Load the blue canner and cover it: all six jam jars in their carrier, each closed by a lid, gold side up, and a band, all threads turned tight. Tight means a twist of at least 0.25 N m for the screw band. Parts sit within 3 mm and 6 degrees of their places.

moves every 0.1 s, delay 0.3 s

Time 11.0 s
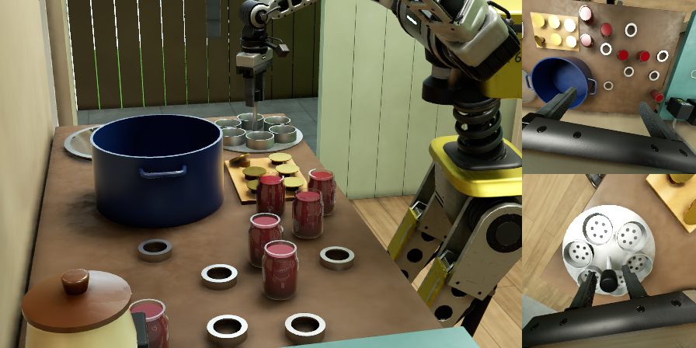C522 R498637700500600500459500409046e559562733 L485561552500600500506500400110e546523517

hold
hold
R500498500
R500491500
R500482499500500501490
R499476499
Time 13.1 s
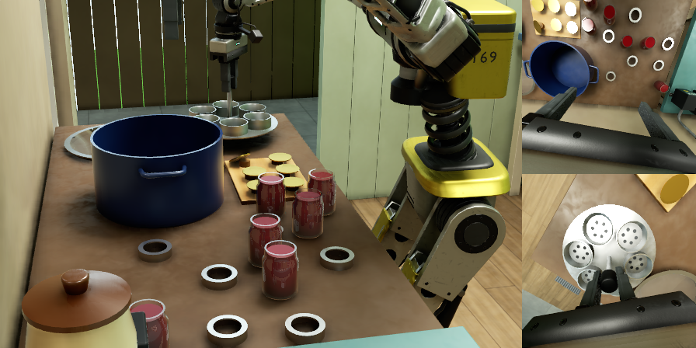C522 R483628699500600500459500409025e546561733 L469562551500600500506500400110e530523516

hold
hold
R500492500
R500485499
R499473496
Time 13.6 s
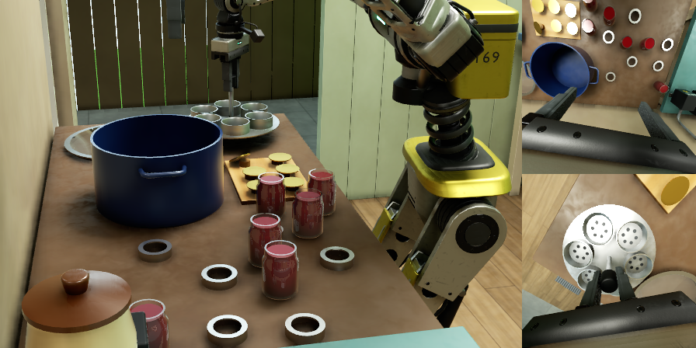C522 R484628699500600500459500409025e546561733 L470561551500600500506500400110e531523516

R498464491
R495459485
R493460479
R490463472
R489468467e478478485
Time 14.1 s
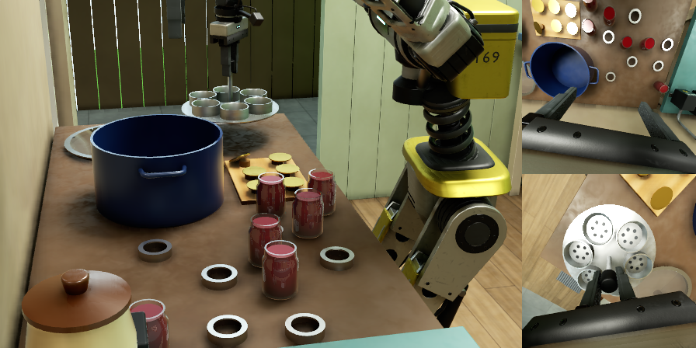C522 R483616697500600500458500409025e546559732 L470561551500600500506500400110e531523516

R488473463500499500500e476477482
R487477461e474479479
R486482459e473482476
R486486458e474483474
R486488457
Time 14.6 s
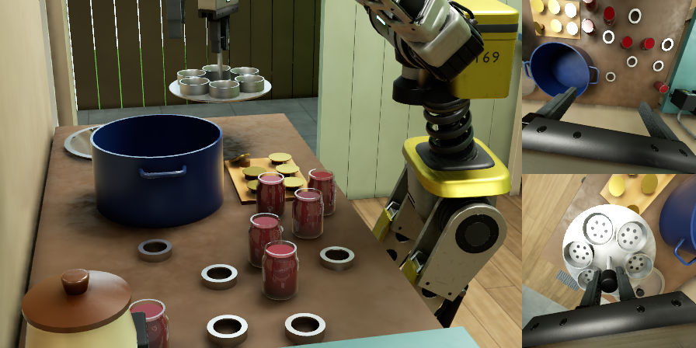C522 R477599680500600500459500409025e536549725 L470561551500600500506500400110e531523516

R485489457
R485492456
R485494456
R486496456500499501500
R486497457e481493464
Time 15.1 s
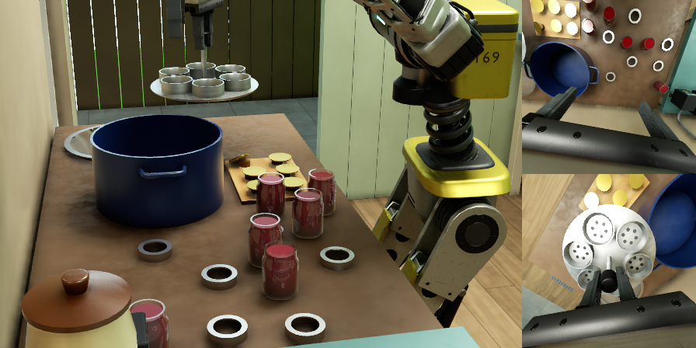C522 R470593658500600500459501409025e521541711 L470561551500600500506500400110e531523516

R487500460e483495465
R489503466e486499469
R493505479
R497506491
hold
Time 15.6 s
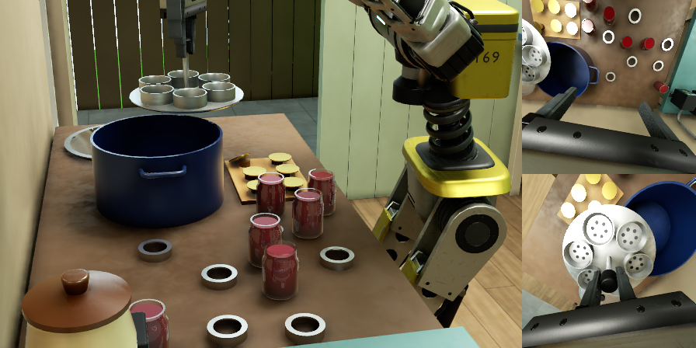C522 R463592635500600501460500408025e510538692 L470561551500600500506500400110e531523516

hold
hold
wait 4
R499499495
R497499489
R494499480
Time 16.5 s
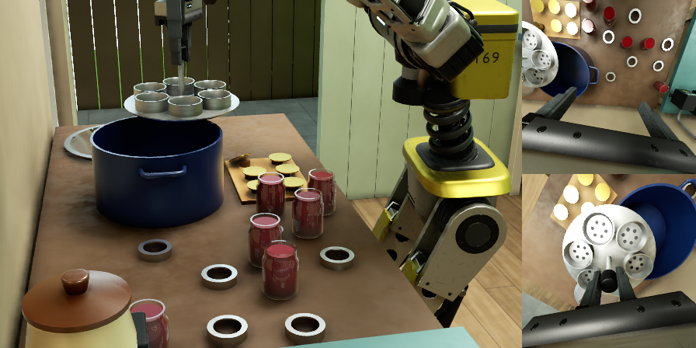C522 R461595631500600500460500408025e507539686 L470561551500600500506500400110e531523516

R491499472
R489500466
R488501464
R488502463499500500500
R488504464
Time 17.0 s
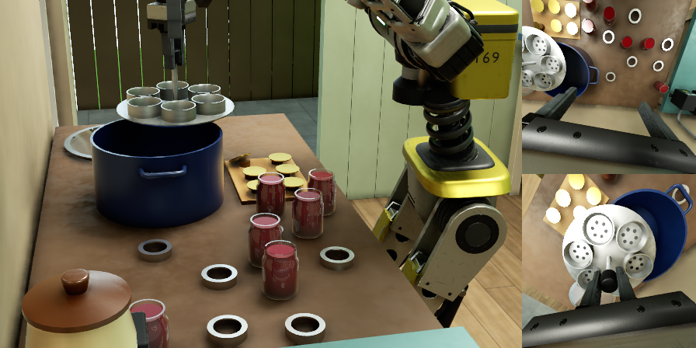C522 R458595621500600501460500408025e505539679 L470561551500600500506500400110e531523516

R490509471
R493514479
R497515490
R499511497
R500505500
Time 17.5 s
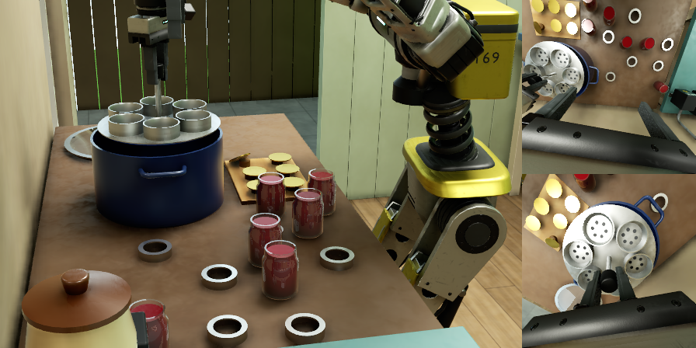C522 R452599603500600500460500408025e501544658 L470562551500600500506500400110e531523516

hold
hold
hold
hold
hold
hold
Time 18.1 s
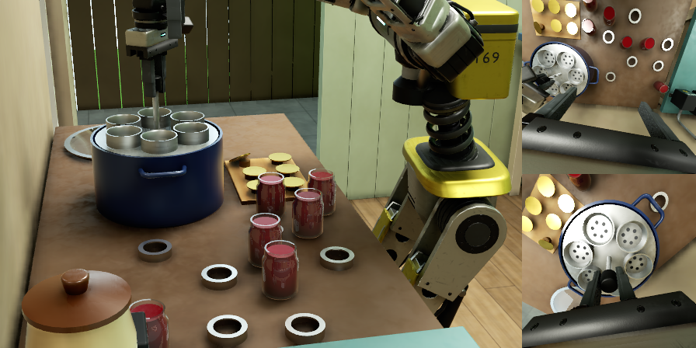C522 R452603602500600500460500408025e501548655 L470562551500600500506500400110e531523516

R500508501
R500518501
R500531501e496511500
R500538500500499500500
R501542500
R500541500
R500536500
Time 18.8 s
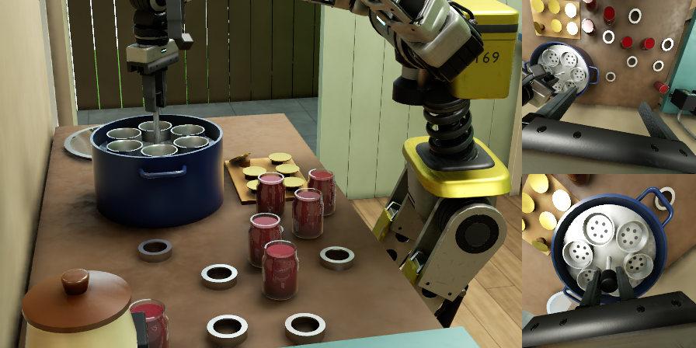C522 R452613602500600500460500408025e500550656 L470561551500600500506500400110e531523516

R500530500
R501522500
R501515500
R500507500
R500502500
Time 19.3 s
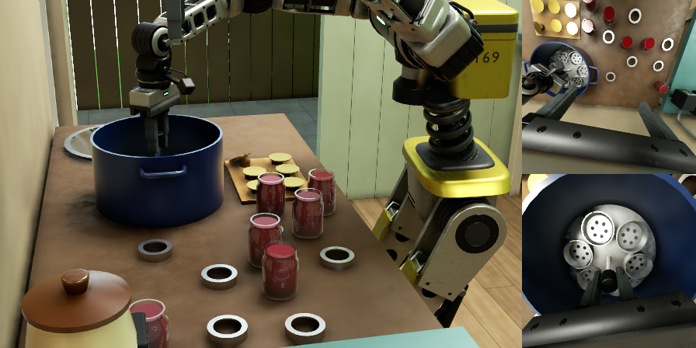C522 R452633602500600500461500408025e498561655 L470562551500600500506500400110e531523516

R500499500
hold
R500499500
hold
R500500500500500500519
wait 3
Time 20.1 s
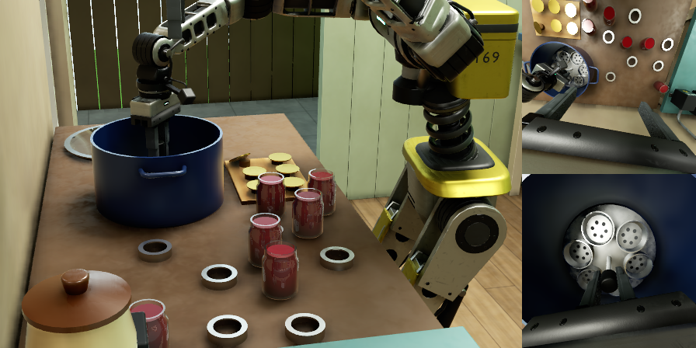C522 R452637602500600500461500408025e498564655 L470561551500600500506500400110e531523516

R500500500
R500496500
R500491500
R500482500
R501475501
R504467504499502498500
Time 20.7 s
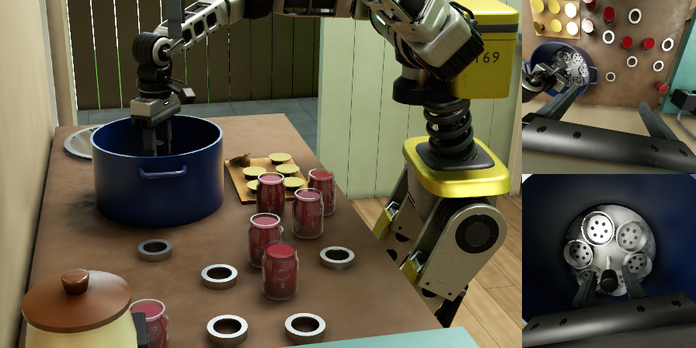C522 R452636602500600500461500408044e498563655 L470561551500600500506500400110e531523516

R509465509498504495522
R519472521497506493500
R529484534496507491500e505483548
R535492542494509490500
R538497545494509489500
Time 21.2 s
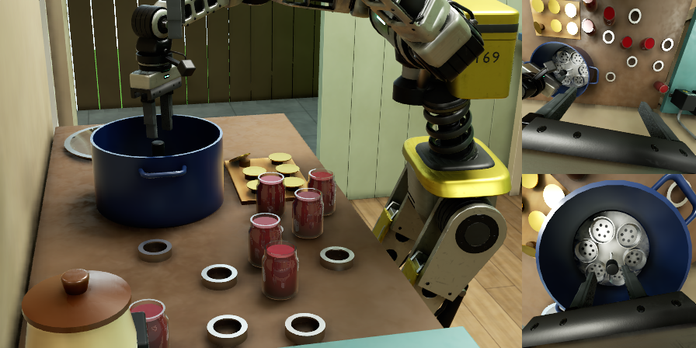C522 R454622604503600498458500409059e498556659 L470561551500600500506500400110e531523516

R539500545494509489500
R539502544493509490500
R538507544493509490500
R537514542493509490500
R532528536493509490500e527518541
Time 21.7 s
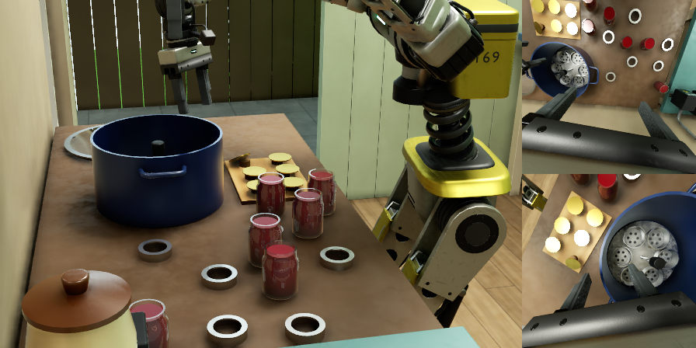C522 R471617625519597487445500417066e504551689 L470561551500600500506500400110e531523516

R526540528492509490500e523521531
R517546518492509491500
R510546510493508493500
R504536504495506495500
R501523501497503497500
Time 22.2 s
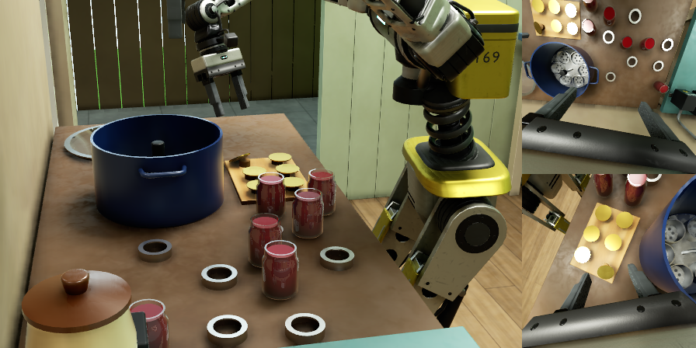C522 R489628645532590470431499427066e518559713 L470561551500600500506500400110e531523516

R500511500
hold
R500500500500500500500
hold
hold
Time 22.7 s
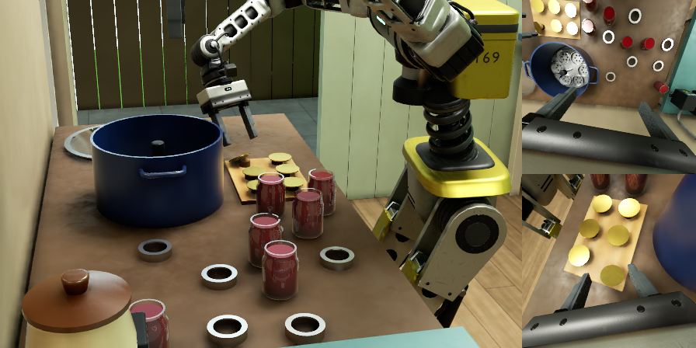C522 R492644648536584459425500434066e519569716 L470561551500600500506500400110e531523516

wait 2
R499506500501500501500
R498513500502499502500
R499518501
R499518501501499501500
R499515501501499501500
R500511500
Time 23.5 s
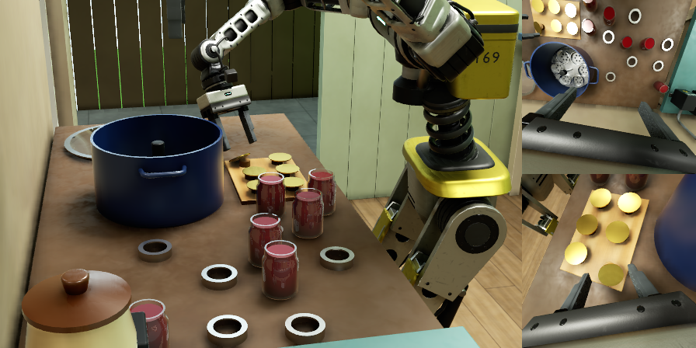C522 R491648648535585461426500433066e519570715 L470561551500600500506500400110e531523516

R500507499
hold
R500501500
R500500501500500500481
hold
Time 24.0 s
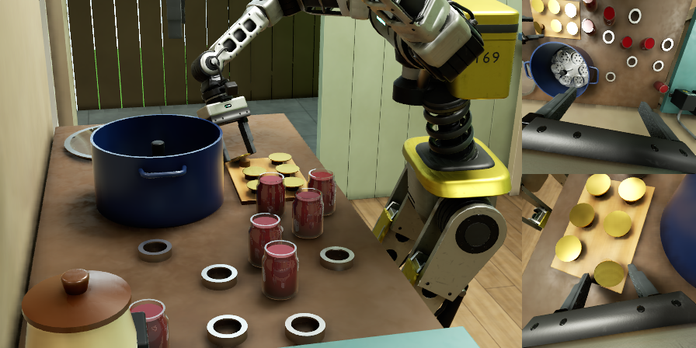C522 R491654648535586462427500432066e517573713 L470561551500600500506500400110e531523516

R500500500
hold
R500499500500500500495
R500491500
R501481498502500501500
R503470487505500504500e498479500
R506463475508500507500e493470492
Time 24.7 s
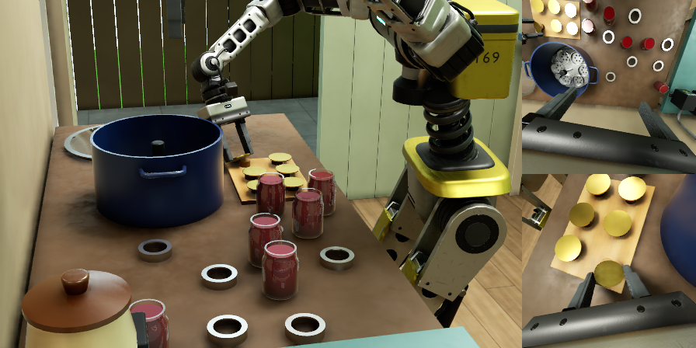C522 R491654648535586462427500432051e517573713 L470561551500600500506500400110e531523516

R509466460509500508500
R512474450510500509500
R514482443510500509500
R515488441510500509500
R515492440510500509500e474478434
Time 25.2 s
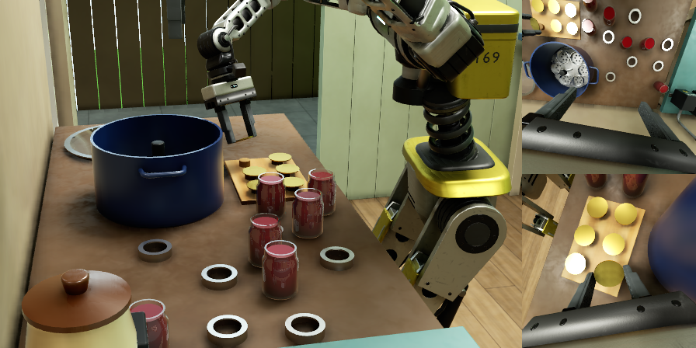C522 R493639638526592471426500432051e515562710 L470562551500600500506500400110e531523516

R514494441510500509500e480479428
R514497443509501509500e488483426
R513498447508501508500
R511499459506500506500
R507499474504500504500
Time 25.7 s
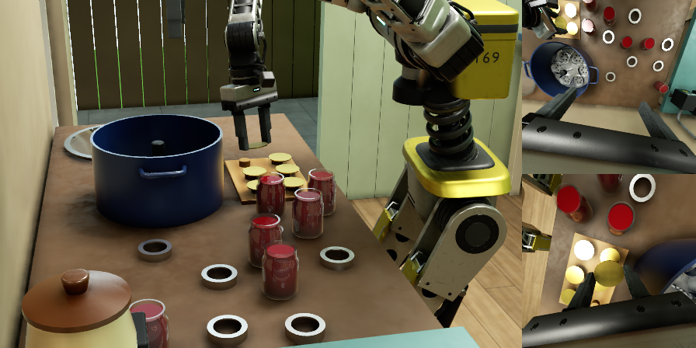C522 R501632607510599490427501432051e501550679 L470561551500600500506500400110e531523516

R503500488
hold
hold
hold
hold
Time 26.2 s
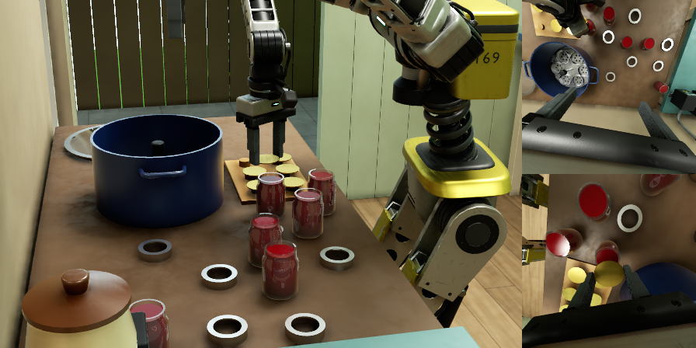C522 R506632589500600500426500433051e501547654 L470561551500600500506500400110e531523516

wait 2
R504508497
R507516493500500501500
R506518494
R503514497
R502508499
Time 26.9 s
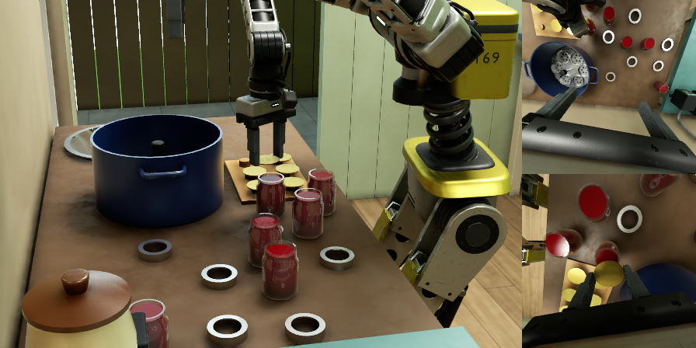C522 R507633588501600500426500433051e501548653 L470561551500600500506500400110e531523516

R501504499
hold
R500501500500499500513
hold
hold
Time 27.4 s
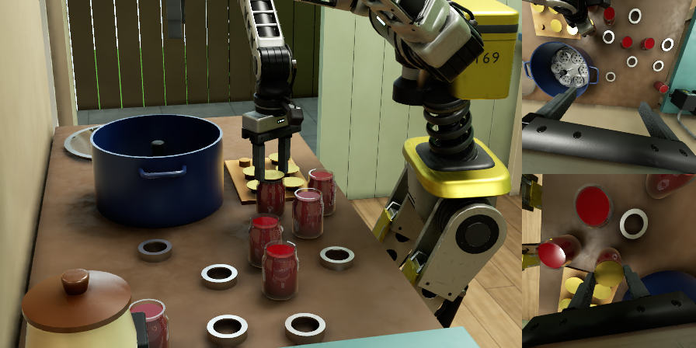C522 R508639586500600500426500432051e500551650 L470561551500600500506500400110e531523516

hold
R500499500
R500494500
R500488502500500500503
R504484509500498500500
R508483519500494500500
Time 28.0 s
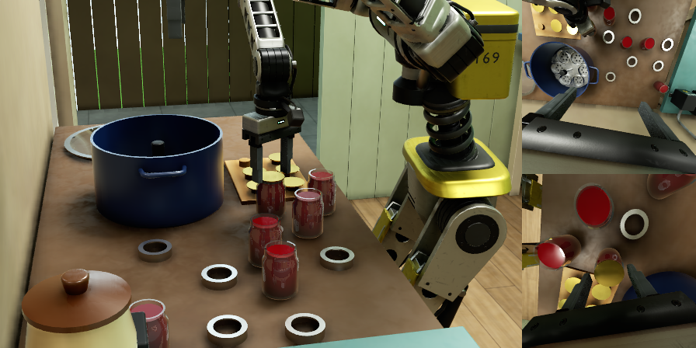C522 R508640586500600500427500432064e500551650 L470561551500600500506500400110e531523516

R516491536500491500500
R522504549501488500500e502488535
R522520548501488499500
R517530538500489499500
R510529522500492500500
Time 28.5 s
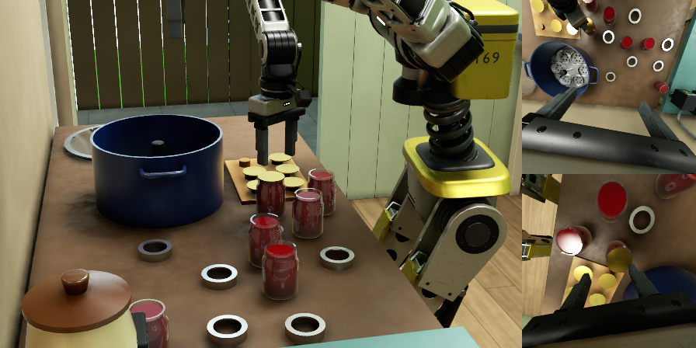C522 R512633595499600499432499426067e501545659 L470561551500600500506500400110e531523516

R504522509500495500500
R502512502501497500500
hold
hold
hold
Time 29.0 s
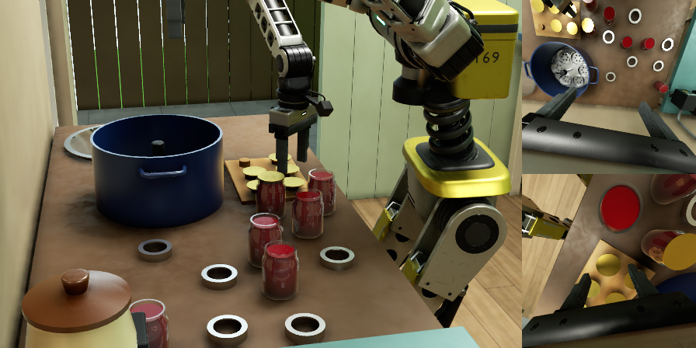C522 R519645611500600499446499416067e500549668 L470561551500600500506500400110e531523516

hold
R499508500
R499516501
R500518501
R500514500
R500508500
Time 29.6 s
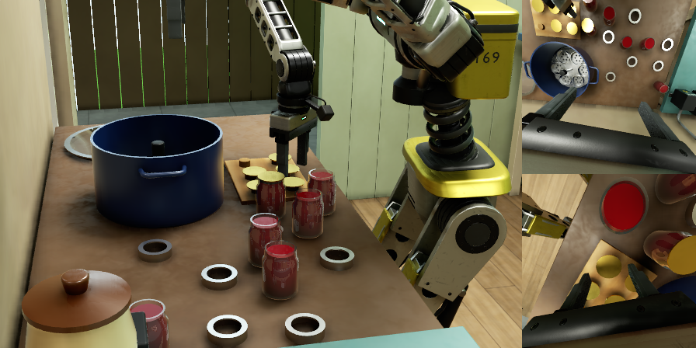C522 R519647611500600500447500415067e500550667 L470561551500600500506500400110e531523516

R500504499
hold
R500500500500500500481
hold
hold
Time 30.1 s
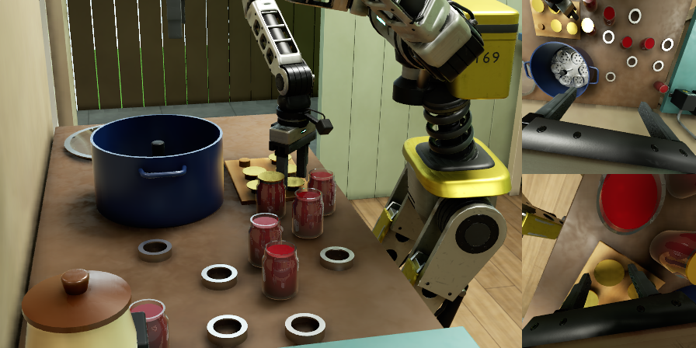C522 R519653611500600500447500415067e498555665 L470561551500600500506500400110e531523516

R500500500
R500499500500500500495
R500496500
R500490500
R502477498
R504466494e506474502
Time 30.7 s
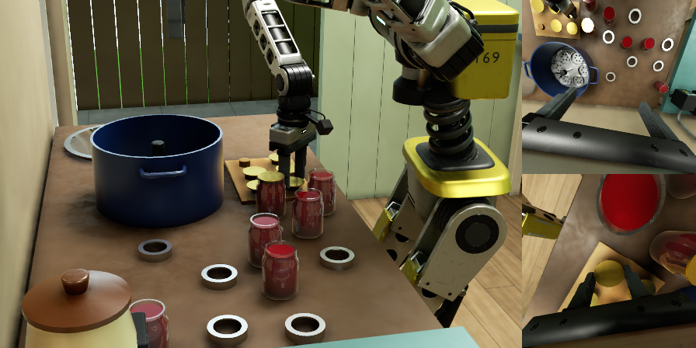C522 R519653611500600500447500415051e499555665 L470561551500600500506500400110e531523516

R509461484
R515463474
R519473467
R520485465
R516494473
